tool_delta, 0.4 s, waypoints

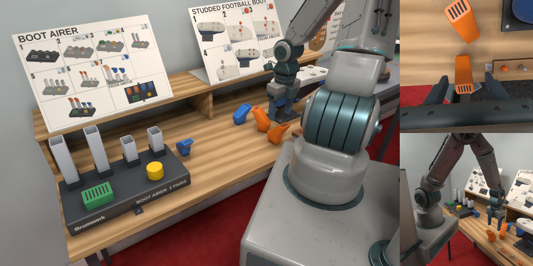R 257 479 814, 0 100 0, 85 0 52, 66. Base. Camera 603, -3 56 83, 100 5 0

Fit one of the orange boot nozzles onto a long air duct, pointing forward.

R501494500500500500500 B500500500
